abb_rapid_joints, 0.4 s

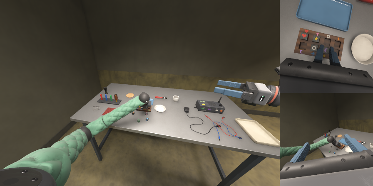R joints 34 37 -3 136 -89 62 -1, 595 -161 444, 38 92 -7, 92 -38 -7, 110. L joints 40 36 -41 107 -152 92 51, 846 233 35, 52 9 -85, 17 -99 0, 19. Torso joints 681. Camera 147 31 615, 81 30 -50, 35 -94 0
T_ROB_R: MoveAbsJ [33.9,37.3,-2.5,136.4,-89.3,62.1,-0.5], vmax, fine, tool0;
T_ROB_R: g_MoveTo 110.0;
T_ROB_L: MoveAbsJ [40.2,35.6,-40.7,107.0,-151.7,92.2,51.1], vmax, fine, tool0;
T_ROB_L: g_MoveTo 18.8;
Set_torso [681.1];

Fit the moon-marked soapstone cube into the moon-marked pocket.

T_ROB_L: MoveAbsJ [41.1,35.7,-40.3,107.4,-151.0,93.3,50.9], vmax, fine, tool0;
T_ROB_L: g_MoveTo 9.7;
